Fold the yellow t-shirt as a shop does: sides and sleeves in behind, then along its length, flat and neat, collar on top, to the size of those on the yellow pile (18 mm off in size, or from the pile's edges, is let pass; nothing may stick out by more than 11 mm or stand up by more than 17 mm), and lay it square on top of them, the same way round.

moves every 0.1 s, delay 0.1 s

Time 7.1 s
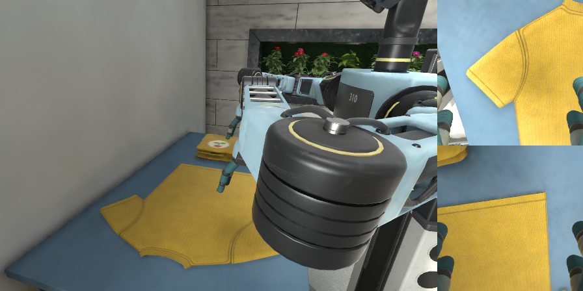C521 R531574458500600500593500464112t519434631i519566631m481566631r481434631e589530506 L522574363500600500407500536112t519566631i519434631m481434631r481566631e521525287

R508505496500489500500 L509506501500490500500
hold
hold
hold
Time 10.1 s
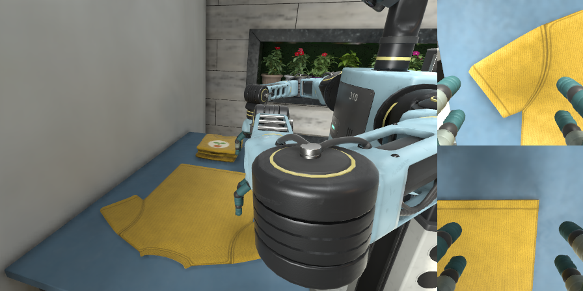C521 R536588455500600500596500473086t519449631i519551631m481551631r481448631e593531506 L530588364500600499404500528085t519549631i519448631m481448631r481552631e521531288

R506516497t500505500i500491500m500491500r500510500 L508516500t500494500i500505500m500505500r500495500
R506516497t500505500i500496500m500496500r500505500 L507515500t500495500i500505500m500505500r500495500
R506516496t500505500i500490500m500490500r500509500 L508516500t500495500i500505500m500505500r500495500
R506516497t500505500i500496500m500496500r500505500 L507516500t500495500i500505500m500505500r500495500
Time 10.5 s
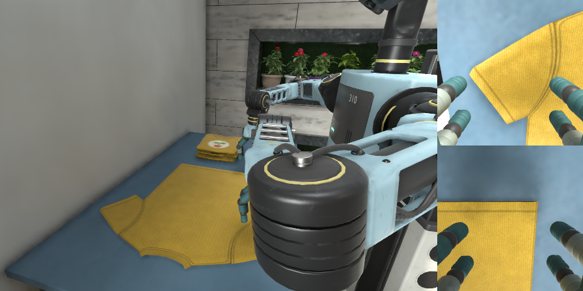C521 R538593454500600500596500473072t519455631i519543631m481543631r481456631e593533506 L532594364500600499404500528073t519543631i519453631m481453631r481547631e521533289

R505516496t500505500i500496500m500496500r500505500 L508516500t500495500i500505500m500505500r500495500
R505515497t500505500i500495500m500495500r500505500 L507516500t500495500i500505500m500505500r500495500
R506515497t500505500r500505500 L507515500t500495500i500505500m500505500r500495500
R505514497t500505500i500495500m500495500r500505500 L507515500t500496500i500505500m500505500r500495500
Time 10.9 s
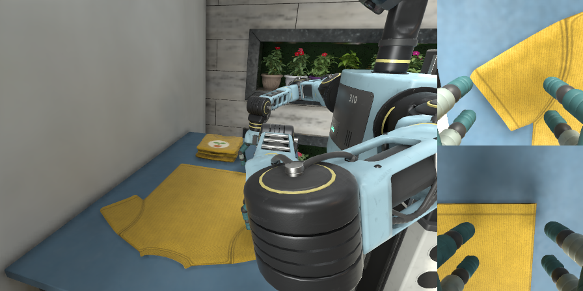C521 R539598453500600500596500473060t519461631i519538631m481538631r481462631e593534506 L534599364500600499404500528062t519537631i519459631m481459631r481541631e521536290

R505514497t500505500i500495500m500495500r500505500 L507514500t500495500i500505500m500505500r500495500
R505513497t500505500i500495500m500495500r500505500 L507513500i500505500m500505500r500495500
R505512498t500505500i500495500m500495500r500505500 L506512500t500495500i500505500m500505500r500495500
R504511498t500505500i500495500m500495500r500505500 L506511500t500497500i500505500m500505500r500495500
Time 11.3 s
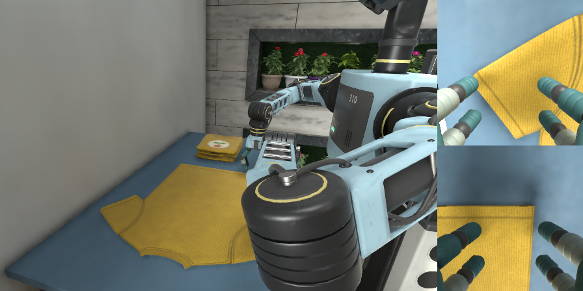C521 R540602453500600500596500473050t519467631i519533631m481533631r481467631e593535506 L535602364500600499404500528052t519532631i519464631m481464631r481536631e521538290

R504510498t500505500i500494500m500495500r500505500 L505511500t500496500i500505500m500505500r500495500
R504509498t500505500m500495500r500505500 L505510500t500498500i500505500m500505500r500495500
R504508498t500506499i500491498m500491498r500509498 L504509500i500505500m500505500r500495500
Rt500502500i500498500m500498500r500503500 L503506500501499500500t500495499i500508499m500508499r500492499
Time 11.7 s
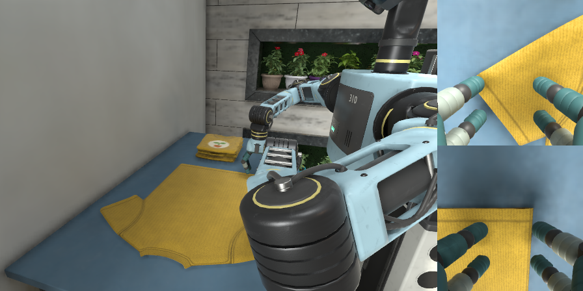C521 R541606452500600500596500473036t519474631i519526631m481526631r481473631e593536506 L537606365500600499404500528042t519528631i519470631m481470631r481530631e521540291

R502503499 Lt500499500i500502500m500502500r500498500
R501501499 L501501499t500501500
Ri500501500m500501500r500499500
hold
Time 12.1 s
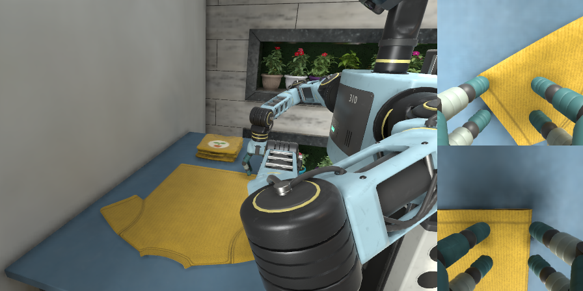C521 R542607452500600500596500473036t519474631i519526631m481526631r481474631e593536506 L537607365500600500404500527039t519528631i519472631m481472631r481528631e521541291

hold
R500502499 L501502500
R500504500 L500504500
R499506500 L500507499
R499508500e496500499 L500508499
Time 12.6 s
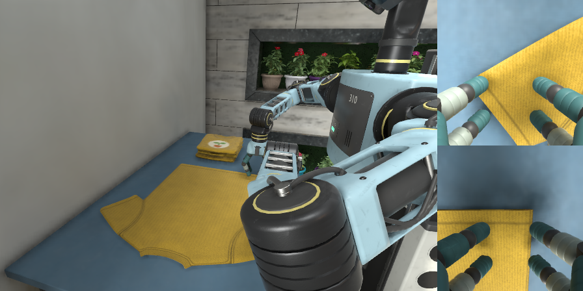C521 R541608452500600500596500473036t519474631i519526631m481526631r481474631e593537506 L537608365500600500404500527040t519528631i519472631m481472631r481528631e522541291

R499509499 L500509499
R499509499 L500509499
R499509499 L499509499
R499507500 L500508500
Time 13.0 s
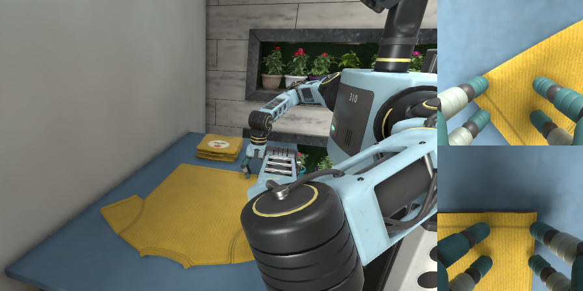C521 R541611452500600500596500473036t519474631i519526631m481526631r481474631e592537506 L537611365500600500404500527040t519528631i519472631m481472631r481528631e522542291

R500505500
hold
hold
hold
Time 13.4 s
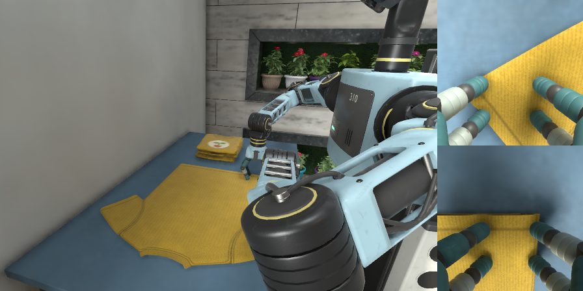C521 R541612452500600500596500473036t519474631i519526631m481526631r481474631e592538505 L537612365500600500404500527040t519528631i519472631m481472631r481528631e522543291

R500501500t500502499i500496499m500496499r500503499 L499501499t500497500i500505499m500504499r500495499
R499501500t500507499i500489498m500489498r500510498 L499501500t500491498i500514497m500514497r500486497
Rt500512496i500481494m500481494r500519494 L498501500t500484496i500525492m500525492r500475492
R499500500t500518494i500473489m500473489r500527489 L498501500t500478492i500532486m500533486r500467486
R499500500t500516494i500478490m500477490r500523490 Lt500484494i500522490m500522490r500478490
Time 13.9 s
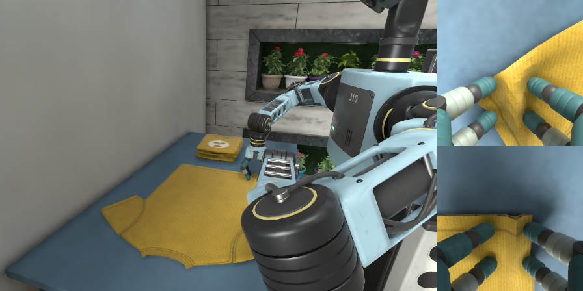C521 R540612453500600500596500473014t519483628i519513628m481513628r481486628e592538505 L536612365500600500404500527011t519516628i519489627m481489627r481511627e522543291

R498499500t500508499i500490497m500490497r500510497 L499500500t500492498i500509497m500511496r500488496
Rt500503501i500498501m500495500r500505500 L498499500t500497500i500503500m500506499r500494499
R498499500t500501502i500500502m500498501r500502501 Lt500503503i500494504m500496503r500504503
R498500500t500500501i500501502m500499501r500501501 L498500500t500507503i500487505m500490504r500511504
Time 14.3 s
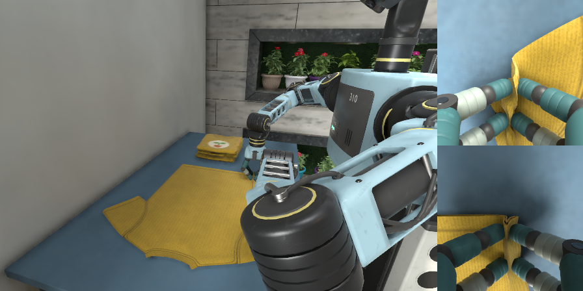C521 R540612453500600500596500473002t519489628i519507627m481509628r481491627e591538505 L535612365500600500404500527002t518512628i519494626m481492627r481508627e522542291

R498500500i500501502m500500501r500500501 L498500500t500506503i500487505m500490504r500510504
R498500500t500498501i500503501m500502501r500498501 L498500500i500491503
Rt500497502i500505502m500504502r500496502 L498500500i500497501m500497501r500503501
R498500500t500496502i500506502m500506502r500494502 L497501500t500497499i500508498m500507498r500493498
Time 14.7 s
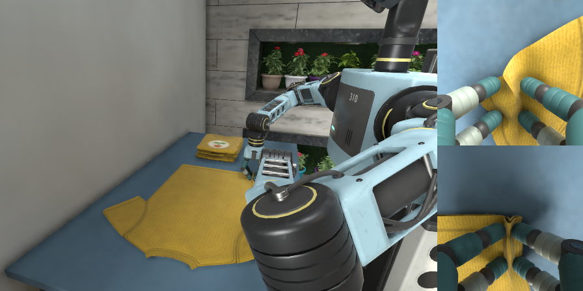C521 R539612453500600500596500473006t519488629i519510629m481510629r481490629e591538505 L535612365500600500404500527019t518517630i519482631m481483630r481516631e522542291

R498500500i500503501m500503501r500496502 Lt500491497i500517494m500516494r500484494
R498500500t500501500i500496499m500496499r500503500 L497501500t500484493i500527487m500526487r500474487
R498500501t500506498i500489496m500489496r500510497 Lt500482491i500527484m500527484r500473484
R498500501t500510496i500482493m500482493r500516493 L498500501t500485493i500522487m500524486r500476486
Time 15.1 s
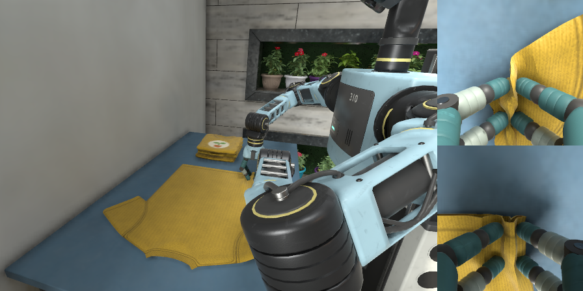C521 R538612453500600500596500473008t519487630i519511630m481511630r481488630e590538505 L534612365500600500404500527001t518511628i519494627m481492628r481508628e522542291

Rt500514494i500478489m500479489r500521489
R499500500t500513494i500481490 L498500500t500484492i500523486m500525485r500475485
R498500500t500512494i500482490m500481490r500519490 L498500500
Rt500512495i500483491m500482491r500518491 Lt500483492
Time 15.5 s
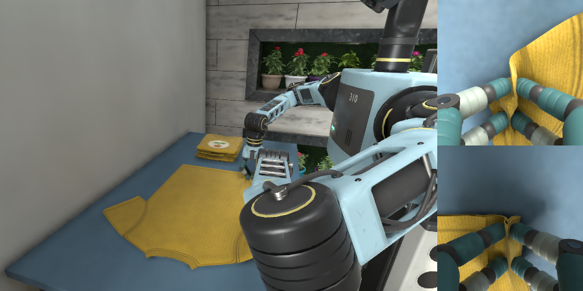C521 R537612453500600500596500473001t519490629i519507629m481508629r481491629e590538505 L533612366500600500404500527001t518511628i519494627m481492628r481508628e522542292

Rt500511495i500484492m500483491
Rr500517491 Lr500474484
Rt500513494i500481490m500480489r500521489 Lm500526485
Rt500517491i500475485m500474484r500526484 Li500524485m500526484
Rt500518491i500474484m500473483r500528483 L500500500
Rt500519490i500474483m500472482r500528482
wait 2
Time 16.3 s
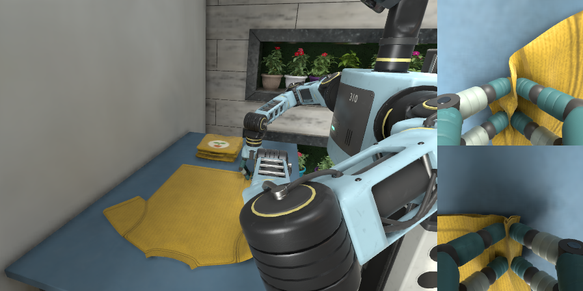C521 R537612453500600500596500473000t518490629i519506629m481508629r481491629e590539505 L532612366500600500404500527001t518510628i519494627m481492628r481508628e522542292

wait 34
R500497500499500499500 L498493500
R499494500499500498500 L496487500499500499500
R498492500499500497500 L494482501499500498500
R497491500499500497500 L492480502
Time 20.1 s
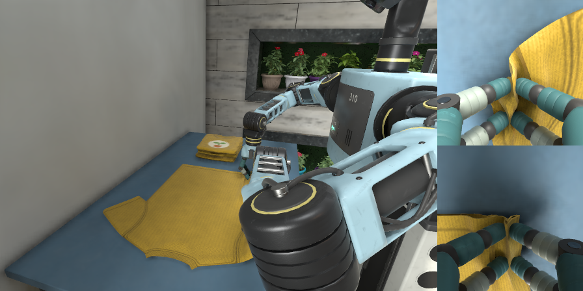C521 R537611453502600499596498473000t518490629i519506629m481508629r481491629e590538505 L531610366501600499404501527001t518510628i519494627m481492628r481508628e521541292

R497491500499500497500 L491480503499500497500
R496491500499500496500 L490480502499500497500
R496490501499500496500 L488480503499500496500
R495490501499500495500 L487480503
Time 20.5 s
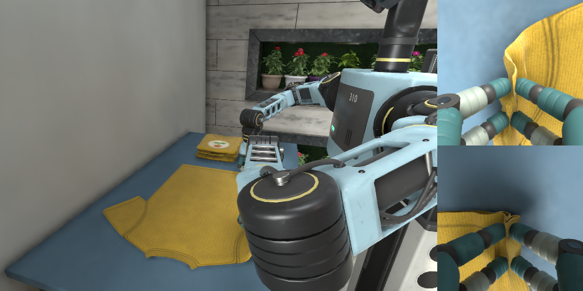C521 R536609454505600498596495473000t518490629i519506629m481508629r481491629e589538505 L529604367504600499404504527001t518510628i519494627m481492628r481508628e520539292

R494490502499500495500 L485480504499500496500
R494490502499500494500i500473483 L484480504499500496500
R493491502499500494500 L482480504499500495500
R492491502498500493500 L481481504499500495500
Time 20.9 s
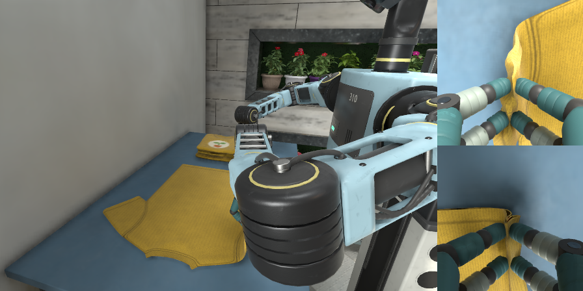C521 R533605454511599497596488473000t518490629i519506629m481508629r481491629e585539504 L523597368509600497404509527001t518510628i519494627m481492628r481508628e519535294

R492491502498500493500 L480482505499500495500
R492491502498500493500 L480483505499500495500e494489511
R492491502498500493500 L480484505499500495500e494490512
R492492502498500493500 L479486505499500495500
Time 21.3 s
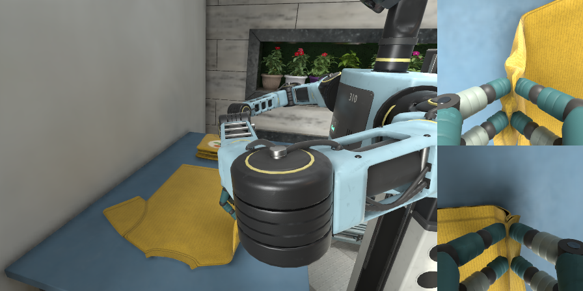C521 R531603455519598495594480473000t518490629i519506629m481508629r481491629e582540503 L517592370514599496405515526001t518510628i519494628m481492628r481508628e518533297

R491493502498500493500 L479487505499500495500
R491494502498500492500 L478488505499500496500
R491494502499500492500 L478488506499500496500
R491494502498500492500 L477489506499500496500
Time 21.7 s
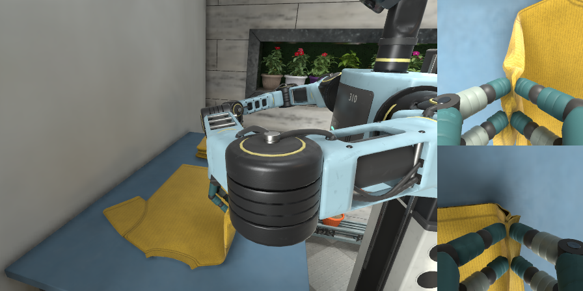C521 R528601456527596492592472474000t518490629i519506629m481508629r481491629e577541502 L510588372520598494406520526001t518510628i519493628m481492628r481507628e516531300

R491494503498500492500 L477491506499500495500
R491495503498500492500i500473482 L478492505499500496500
L484494504
hold
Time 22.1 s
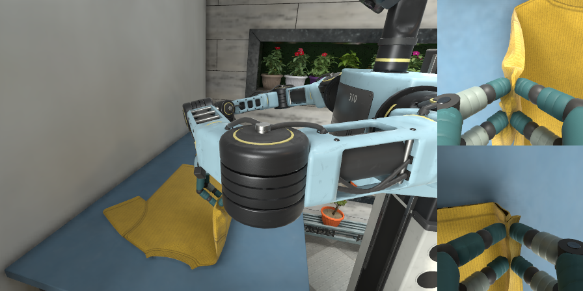C521 R525599457535593490590464475000t518490629i519506629m481508629r481491629e573542500 L503586374524597493407525526001t518510628i519493628m481492628r481507628e515530305

L497498500500500500500
hold
R500499499
R500499499
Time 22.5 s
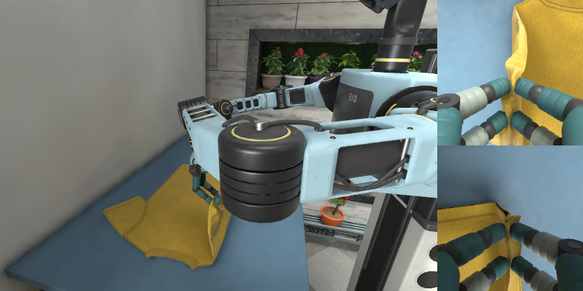C521 R525599457536593490589463475000t518490629i519506629m481508629r481491629e573542499 L502585374525597493407526526001t518510628i519493628m481492628r481507628e514530306

hold
hold
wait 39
R499501500499500498500 L495504501499500498500
R498502500499500496500 L489508503499500496500
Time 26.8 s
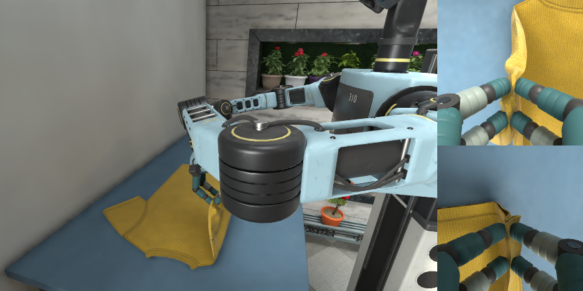C521 R525599457536593490589463475000t518490629i519506629m481508629r481491629e572542499 L502585374525597493407526526001t518510628i519493628m481492628r481507628e514530306

R496504500498500494500 L484511504499500495500
R496504501498500493500 L482513504499500495500
R496505501499500493500 L483514504499500495500
R496505501499500494500 L484514503499500496500
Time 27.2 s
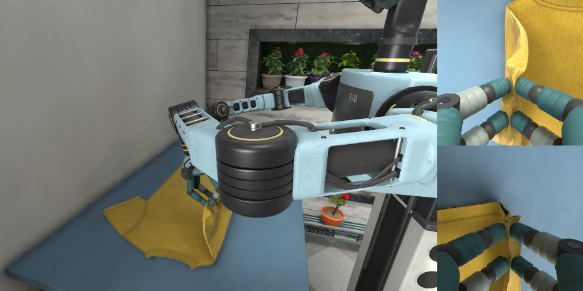C521 R524600458542590488587457476000t518490629i519506629m481508629r481491629e569544497 L497589376530595492408531525001t518510628i519493628m481492629r481507628e513532312

R497505500499500494500 L485514503499500496500
R497505500499500495500 L485515503499500496500m500527483
R497505500499500495500 L486515503499500496500
R497506500499500495500 L487515503499500497500
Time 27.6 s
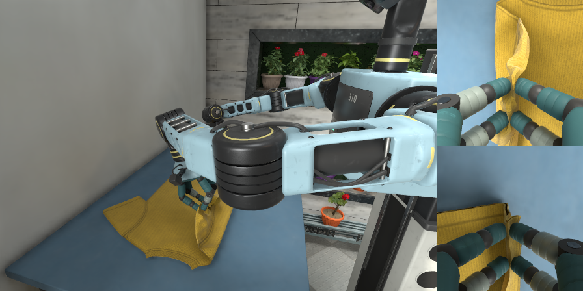C521 R522602458547587487584451476000t518490629i519506629m481508629r481491629e566545495 L492593377535593490410536525001t518510628i519493628m481492629r481507628e513534318

R498506500499500495500 L489516503499500497500
R498506500499500495500 L489516502499500497500
R498506500499500495500 L490517502499500497500
R498506500499500495500e489500492 L490517502499500497500i500525484
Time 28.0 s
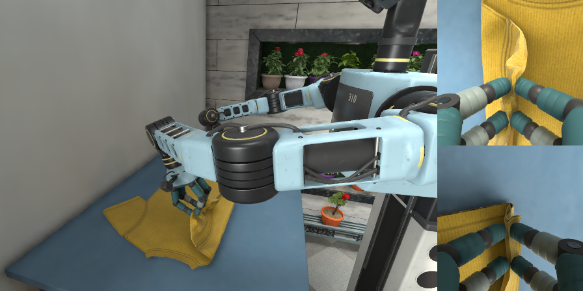C521 R522604458552584485581446477000t518490629i519506629m481508629r481491629e564547493 L489598378539591489412541525001t518510628i519493628m481492629r481507628e513537325

R499507500499500495500e489498493 L491518502
R499507499499500495500e489497493 L492518502499500498500
R499507500499500496500 L493518501499500498500
R499506500499500496500 L493517501500500498500
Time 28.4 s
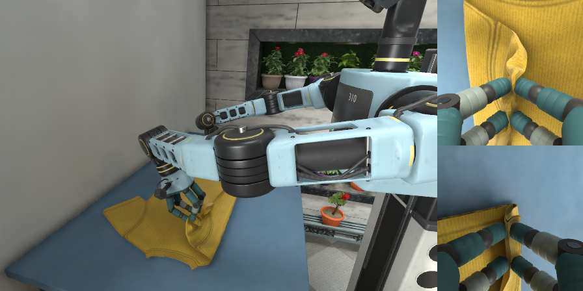C521 R521606458556581484578442478000t518490629i519507629m481508629r481491629e561546492 L486603379542590488413543524001t518510628i519493628m481492629r481507628e514539330

R499504500 L496513500500500498500
R500502499
hold
hold
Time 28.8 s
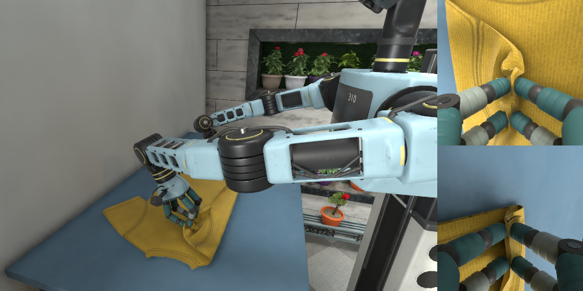C521 R521608459559579483576439478000t518490629i519507629m481508629r481491629e559547490 L484608380544589488414546524001t518510628i519493628m481492629r481507628e516541337

hold
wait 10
R500499499 L500500499500500501500
R499499498 L499500499
R498499498500500501500 L499500500
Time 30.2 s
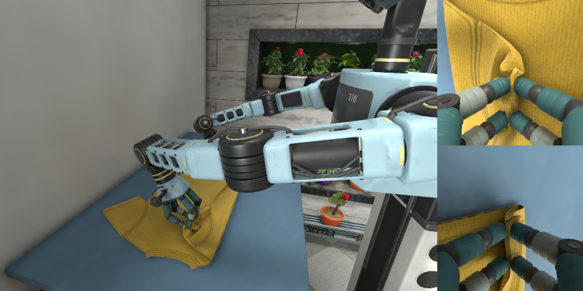C521 R520608459559579483576439478000t518490629i519507629m481508629r481491629e559547490 L484608380544589488414545524001t518510628i519493628m481492629r481507628e516541337

R498499498 L499500500500500501500
R498499498 L498500500501500502500
R498499499500500502500 L498499499
R498499499 L498499499501500502500
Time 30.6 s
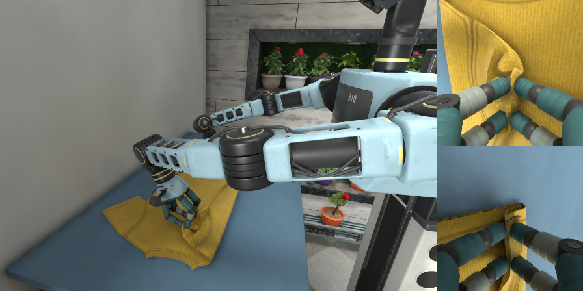C521 R519608458558580483577439478000t518490629i519507629m481508629r481491629e559547490 L482608380542590488414544524001t518510628i519493628m481492629r481507628e516541338

R498499499501500503500t500518491i500474483m500473483r500527483 L498499499
R498499500t500517492i500476485m500474485r500525485 L498499499500500502500
R498499500501500503500t500514494i500479488m500478488r500522488 L498499500500500502500i500524486m500525485r500476485
R498498500501500503500t500511495i500484491m500483491r500517491 L498498500501500503500t500486494i500521488m500523487r500478488
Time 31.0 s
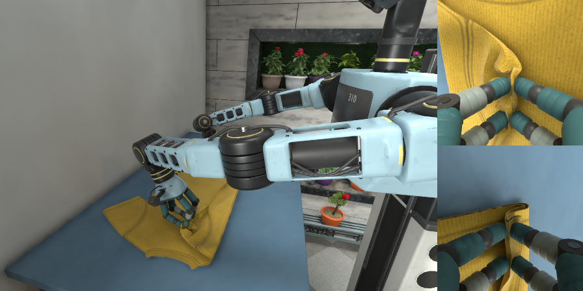C521 R519608458556581484578441478000t518490629i519507629m481508629r481491629e559546490 L481608380541590488413543524001t518510628i519493628m481492629r481507628e516541338

R498498499501500503500t500509496i500486493m500485492r500515493 L498498500t500487494i500520489m500521488r500480488
R498497500501500504500t500506497i500491495m500490495r500510495 L498498499501500503500t500491497i500514494m500515493r500486493
R498497500501500504500t500498501i500502500m500501500r500499500 L498498499t500501501i500499500m500501499r500500499
R497497500501500504500t500493502i500510502m500509502r500492502 L497497500501500503500t500508502i500490502m500491502r500510502
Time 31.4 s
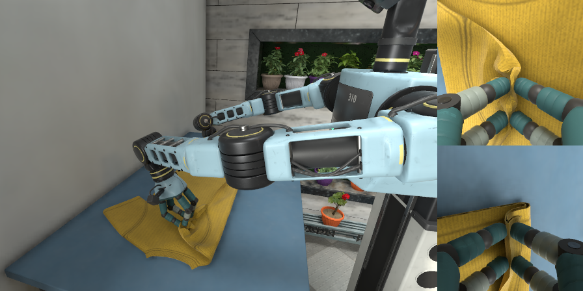C521 R517607459553583485580445477002t518490629i519508629m481508629r481491629e560546491 L480608380538592489412540525001t518510629i519493629m481491629r481508629e516540337

R497497500501500504500t500491502i500512502m500512502r500490502 L497497500501500503500t500510502i500486502m500488502r500513502
R497497500501500504500t500490501i500513501m500513501r500488501 L497497500501500503500t500512501i500485502m500486502r500515502
R497497500501500505500t500495500i500507500m500507500r500493500 L498497500501500503500t500507500i500491501m500492501r500509501
R497497500502500505500t500494500i500507500m500507500r500493500 L498497500501500503500t500506501i500492501m500492501r500508501
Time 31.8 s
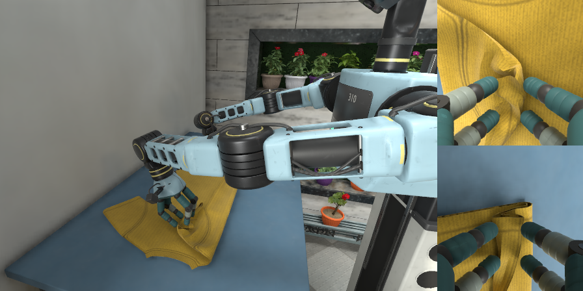C521 R516607459549586486583449477025t518479631i519520631m481520631r481480631e560545492 L479607381536593490411537525028t518522631i519478631m481479631r481521631e516540336

R497497500502500505500r500495500 L498497500501500503500t500504500m500495500
R498497500501500504500 L498497499i500497500
hold
Rt500499500
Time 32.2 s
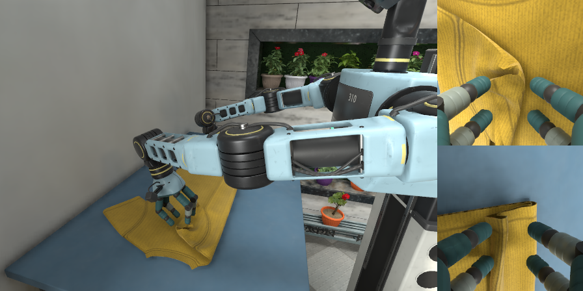C521 R515606459546588487585453476033t518476631i519524631m481524631r481475631e561544492 L478606381533594491410535525036t518526631i519474631m481474631r481526631e515539336

L501499499
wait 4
L502499498
hold
hold
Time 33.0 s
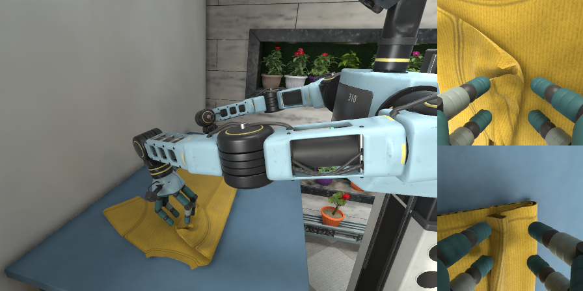C521 R515606459545588487585453476034t518475631i519524631m481525631r481475631e561544493 L478606381533594491410535525036t518526631i519474631m481474631r481526631e515539335

hold
hold
hold
R501501499502500504500 L503501499501500504500
R501503499503500508500 L505503499502500507500
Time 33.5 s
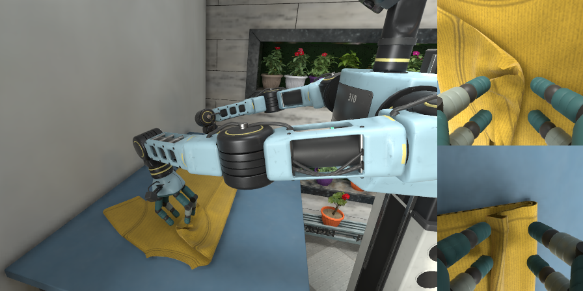C521 R515606459545589487585454476034t518475631i519524631m481525631r481475631e562544493 L478606381533594491409534525036t518526631i519474631m481474631r481526631e515539335

R502505499503500512500 L506504499502500509500
R502506499503500513500 L507504499503500510500
R501506499503500513500 L506504500503500509500
R500505500503500512500 L505504500503500509500
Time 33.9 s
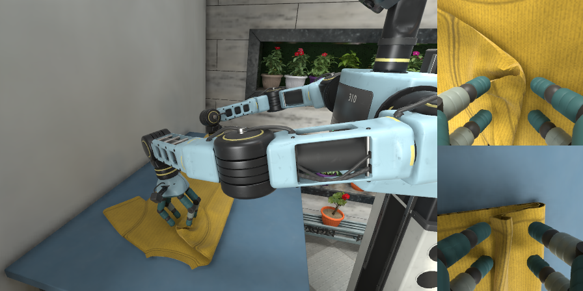C521 R515608459533594491590465475034t518475631i519525631m481525631r481475631e566544496 L479608381523597493406524526036t518526631i519474631m481474631r481526631e514539327

R500504499503500512500 L504503500503500509500
R500503499503500511500 L503503500503500508500
R500502499503500511500 L503502500503500508500
R499501499503500510500 L502501500502500507500
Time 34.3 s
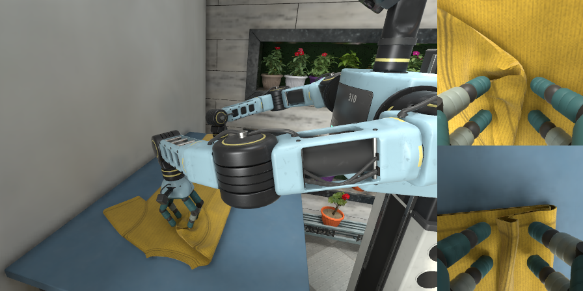C521 R514610459522597494594478474034t518475631i519525631m481525631r481475631e570543498 L480609382514599496405514527036t518526631i519474631m481474631r481526631e514538321

R498500500502500509500 L501500500502500507500
R498499500502500508500 L498499500502500507500
R496499501502500508500 L495499501502500507500
R495499501502500508500 L491499502502500507500
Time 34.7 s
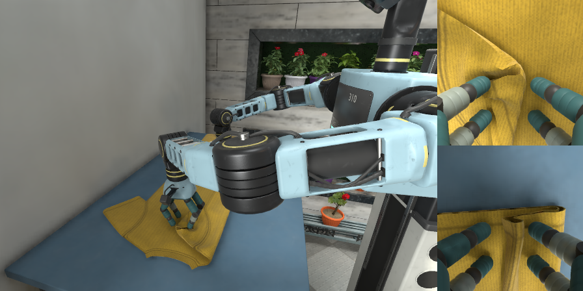C521 R513610460513599497595487473034t518475631i519525631m481525631r481475631e572542499 L479609382506600498404507527036t518526631i519474631m481474631r481526631e514538319

R494499501502500507500 L489499503502500506500
R493499501502500507500 L487499503502500506500
R492499501502500506500 L486499504502500506500
R492499502502500506500 L485499504502500506500
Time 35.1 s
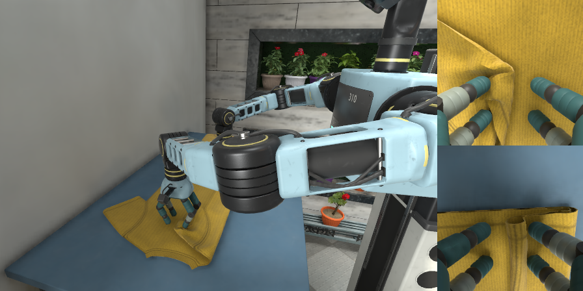C521 R511610460505600499596495473034t518475631i519525631m481525631r481475631e573542500 L475609383500600500404500527036t518526631i519474631m481474631r481526631e514538319

R491499502501500506500 L485499504502500506500
R492499502501500505500 L486499503501500505500
R492499502501500505500 L486499503501500505500
R492499502501500504500 L486499503501500505500
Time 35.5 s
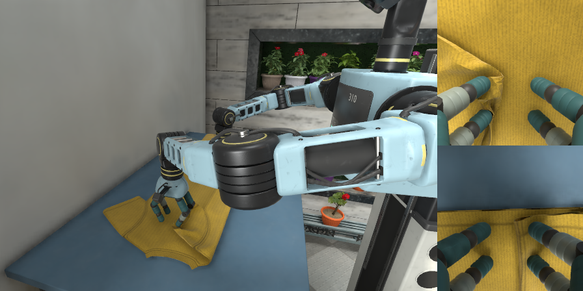C521 R508610461500600500596500473034t518475631i519525631m481525631r481475631e573542500 L470609385495600501404495527036t518526631i519474631m481474631r481526631e513537321

R491499501501500504500 L486499503501500505500
R490499501501500504500 L486499503502500505500
R490499502501500504500 L486499503502500505500
R490499502501500503500 L486499503502500505500
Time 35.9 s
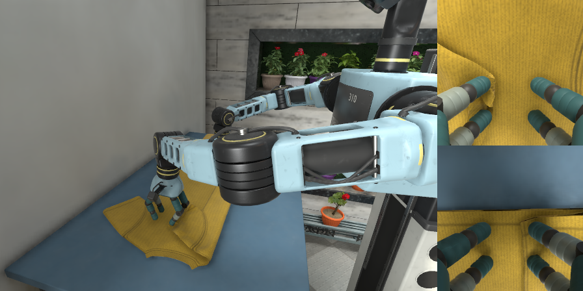C521 R505610462496600501596504473034t518475631i519525631m481525631r481475631e573542500 L465609386490599503404490527036t518526631i519474631m481474631r481526631e513538323

R491499502 L486498502501500505500
R491499502501500502500 L487498502501500504500
R491497502 L488496502501500504500
R491495502 L490494502501500504500
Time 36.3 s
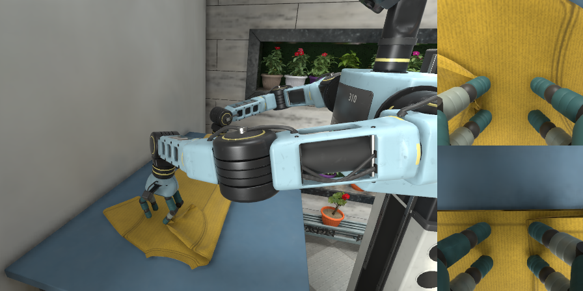C521 R502610463494600502596506473034t518475631i519525631m481525631r481475631e571542499 L461609387486599504405485527036t518526631i519474631m481474631r481526631e514538325

R491491502 L491491502501500504500
R491489501 L492489502501500504500
R494490500 L495490501
hold
